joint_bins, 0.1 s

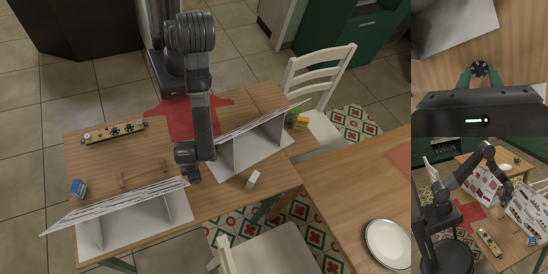R joints 9 61 79 16 42 -105, 583 -103 820, 1 18 -98, 100 -10 0, 38. Torso joints 528. Base. Camera 967 -253 1770, -49 23 -84, 36 93 4

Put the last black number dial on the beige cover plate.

128 128 128 128 128 128 0 128 128 128 128
